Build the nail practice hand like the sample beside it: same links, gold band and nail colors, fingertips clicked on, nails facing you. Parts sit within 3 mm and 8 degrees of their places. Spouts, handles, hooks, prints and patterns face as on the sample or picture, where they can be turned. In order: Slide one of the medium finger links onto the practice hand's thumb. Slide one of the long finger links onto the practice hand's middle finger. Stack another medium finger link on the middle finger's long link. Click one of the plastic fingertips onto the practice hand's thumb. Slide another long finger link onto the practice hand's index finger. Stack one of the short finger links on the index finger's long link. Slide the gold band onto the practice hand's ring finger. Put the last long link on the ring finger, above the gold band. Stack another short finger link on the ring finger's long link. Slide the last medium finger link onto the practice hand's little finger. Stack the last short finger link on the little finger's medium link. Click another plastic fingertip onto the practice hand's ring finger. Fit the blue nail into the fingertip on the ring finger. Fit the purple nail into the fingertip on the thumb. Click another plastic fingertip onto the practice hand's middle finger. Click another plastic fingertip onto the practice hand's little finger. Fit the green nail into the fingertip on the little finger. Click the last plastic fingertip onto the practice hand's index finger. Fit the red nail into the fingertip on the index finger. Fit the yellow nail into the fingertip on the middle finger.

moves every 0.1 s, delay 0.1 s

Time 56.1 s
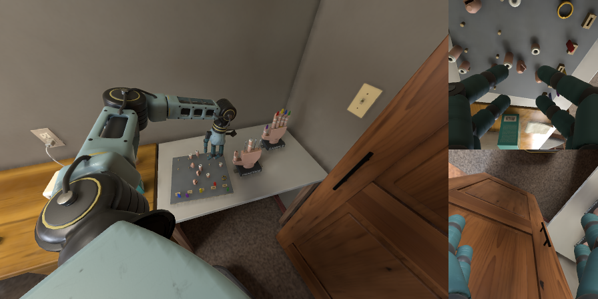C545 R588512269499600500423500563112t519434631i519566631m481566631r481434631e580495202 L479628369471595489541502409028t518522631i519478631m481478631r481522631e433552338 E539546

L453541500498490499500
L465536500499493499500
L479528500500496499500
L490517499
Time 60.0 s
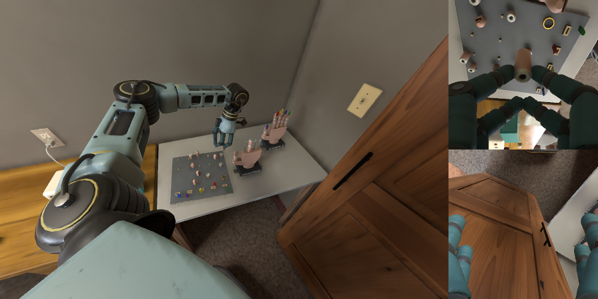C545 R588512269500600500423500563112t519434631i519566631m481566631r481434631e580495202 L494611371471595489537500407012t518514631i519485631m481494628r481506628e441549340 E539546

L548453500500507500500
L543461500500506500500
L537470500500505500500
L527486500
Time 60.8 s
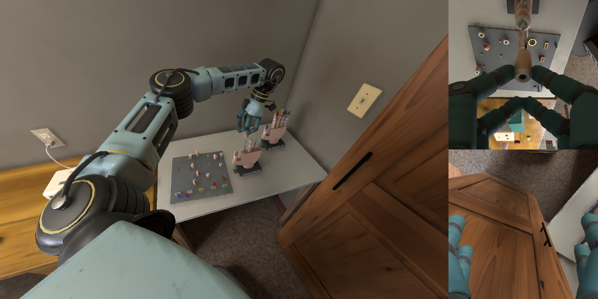C545 R588512269500600500423500563112t519434631i519566631m481566631r481434631e580495202 L516595371470595491528500404012t518514630i519486631m481494628r481506628e465542339 E539546

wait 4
L499500499
hold
hold
L499505499502501500500
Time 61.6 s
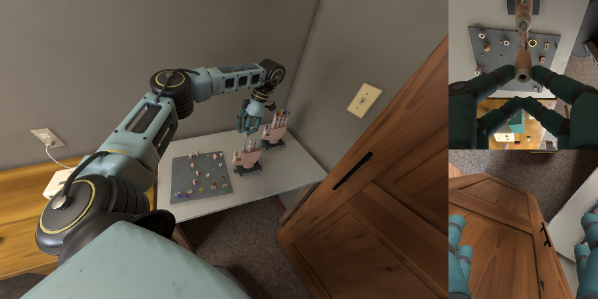C545 R588512269500600500423500563112t519434631i519566631m481566631r481434631e580495202 L516595371470595491528500404012t518514630i519486631m481494628r481506628e465543339 E539546

L499511498
L499514498502501500500
L499515498502500500500
L499517499
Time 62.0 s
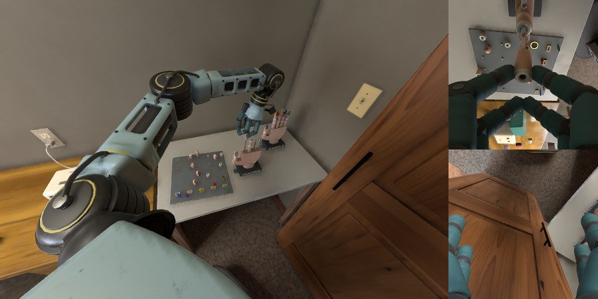C545 R588512269500600500423500563112t519434631i519566631m481566631r481434631e580495202 L516598371470595493527502404012t518514630i519486631m481494628r481506628e465544339 E539546

L499520499
L499524499
L499528499i500517493m500508497r500492497
L499531499
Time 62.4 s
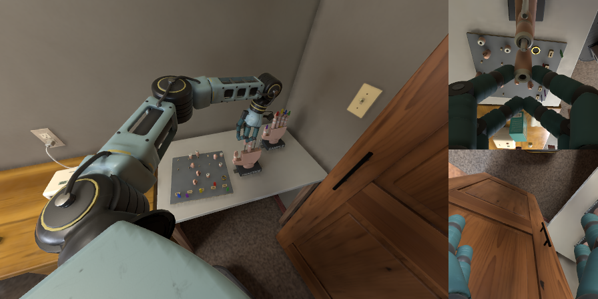C545 R588512269500600500423500563112t519434631i519566631m481566631r481434631e580495202 L516606371470595494528503404012t518514630i519486631m481494628r481506628e464546340 E539546

L499530499
L499525499
L499519498
hold
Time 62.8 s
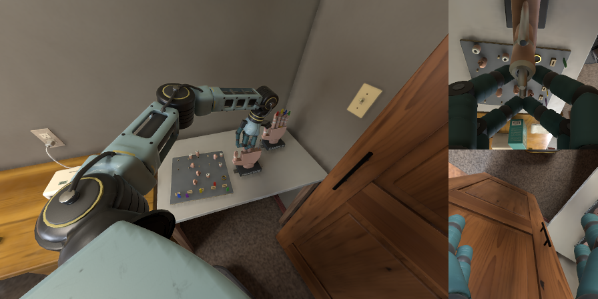C545 R588512269500600500423500563112t519434631i519566631m481566631r481434631e580495202 L516616371470595494528503404012t518514630i519486631m481494629r481506628e465551340 E539546

L499504499
hold
hold
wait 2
Lt500495499i500508497m500504498r500496498
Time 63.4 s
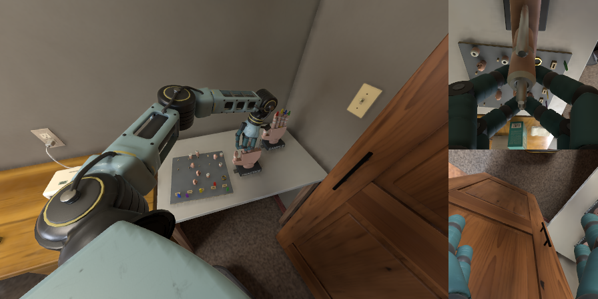C545 R588512269499600500423500563112t519434631i519566631m481566631r481434631e580495202 L516618372470595494528503404013t518515631i519485631m481494629r481506629e465552340 E539546

L499499499t501500500i500499500m500499500r500499500
Lt500502500i500498500m500498500r500502500
L500497499t500504500i500496500m500496500r500504500e503496499
L500492499t500507500i500494500m500490501r500510501
L499484499t500507500m500489502r500511502
L498475498500499500500t500503500m500490502r500510502
L496471497500498500500r500507501
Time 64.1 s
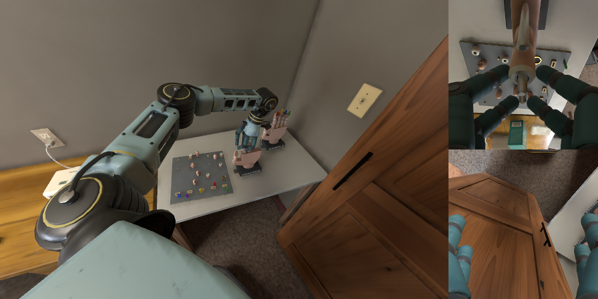C545 R588513269500600500423500563112t519434631i519566631m481566631r481434631e580495202 L516616371470595494528503404025t519521631i519480631m481486630r481514629e465550340 E539546

L491479496500496500500m500496501
L484493494500493500500
L471508490499488500500
L460518487499483500500r500501501
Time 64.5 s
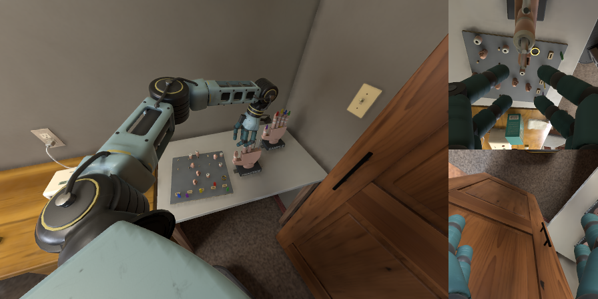C545 R588513269499600500423500563112t519434631i519566631m481566631r481434631e580495202 L513609371470595493532503405027t518522631i519478631m481480631r481520631e461547340 E539546

L452526484499479500500
L451531483499477500500
L453538483499477500500
L457543485499476499500
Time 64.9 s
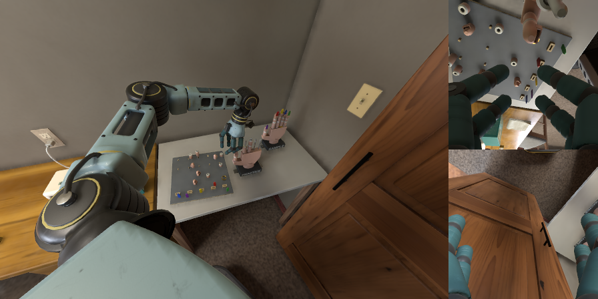C545 R588512269499600500423500563112t519434631i519566631m481566631r481434631e580495202 L499617366473595486552502415027t518521631i519478631m481479631r481521631e445550340 E539546

L459547485499476499500
L460548486499476499500
L462549487499477500500
L466548488499478500500e480511492
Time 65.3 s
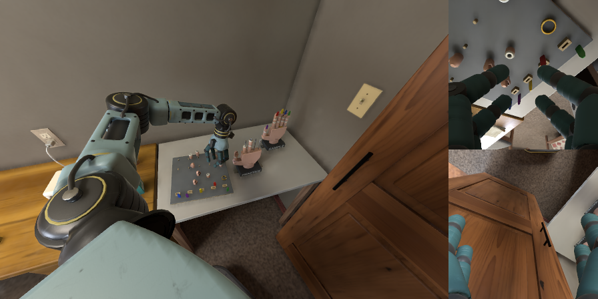C545 R588513269499600500423500563112t519434631i519566631m481566631r481434631e580495202 L484633361479595478574501433027t518521631i519478631m481479631r481521631e432556337 E539546

L475541491500484499500
L485531494500490499500
L493518496
L497508498
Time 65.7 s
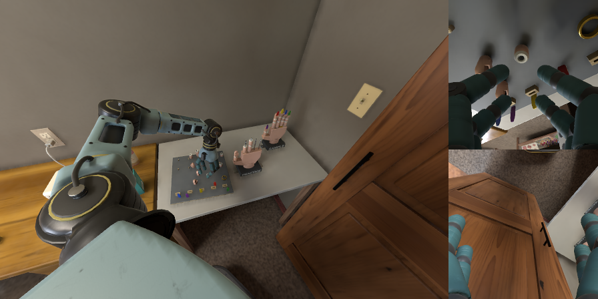C545 R588512269500600500423500563112t519434631i519566631m481566631r481434631e580495202 L475648358485595473587500450027t518521631i519478631m481479631r481521631e427559335 E539546

hold
hold
hold
hold
hold
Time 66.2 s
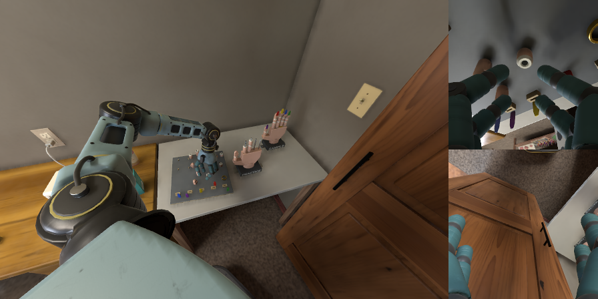C545 R588512269500600500423500563112t519434631i519566631m481566631r481434631e580495202 L474650357485595473587500452027t518521631i519478631m481479631r481521631e426560335 E539546

L501499499
hold
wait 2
L501503498
L501508498500500501500
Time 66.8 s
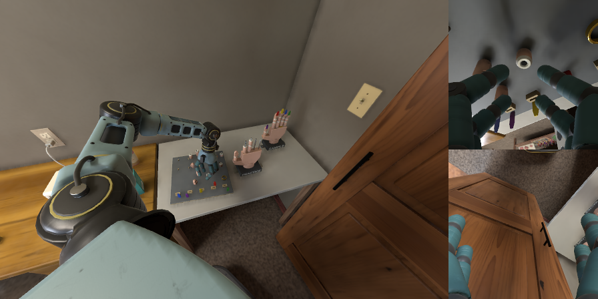C545 R588512269500600500423500563112t519434631i519566631m481566631r481434631e580495202 L475650357485595473587500451027t518521631i519478631m481479631r481521631e426560335 E539546

L501511498
L500511499
L500508499
hold
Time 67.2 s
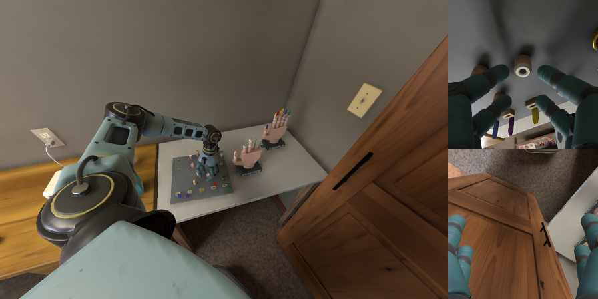C545 R588512269500600500423500563112t519434631i519566631m481566631r481434631e580495202 L475654357484595473587500451027t518521631i519478631m481479631r481521631e428561336 E539546

hold
hold
L500500499t500496501i500505500m500505500r500494500
L500501499
Lt500495500i500505500m500506500r500494500
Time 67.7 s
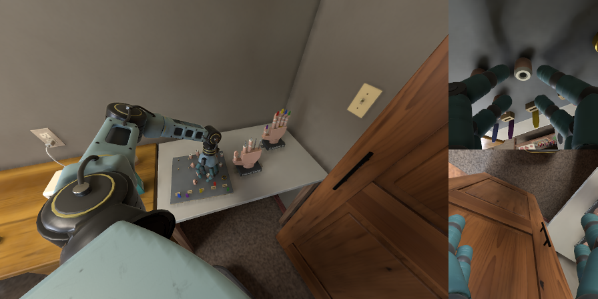C545 R588512269500600500423500563112t519434631i519566631m481566631r481434631e580495202 L475655357485595473587500452024t518520631i519480631m481481631r481519632e429562336 E539546

Lt500494500i500505500m500505500r500495500
Lt500498499i500502499m500502499r500497499
Lt500494498i500508497m500508497r500492497
Lt500491497i500513495m500513495r500487495
Lt500489496i500516494m500515494r500484493
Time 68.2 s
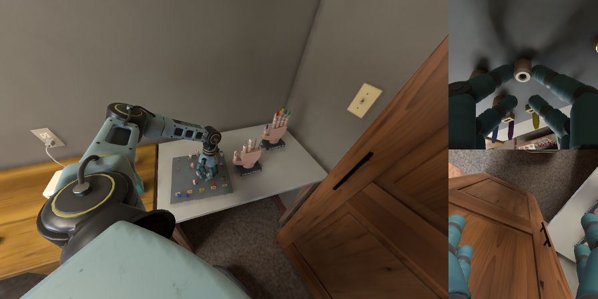C545 R588512269500600500423500563112t519434631i519566631m481566631r481434631e580495202 L475655357485595473587500451014t518515631i519484631m481487630r481513631e429562336 E539546

L500494499r500489495
L501486499t500490496i500516494r500491496
L506473500500503500500r500492496
L512462502500507500500t500491497m500507497r500493497
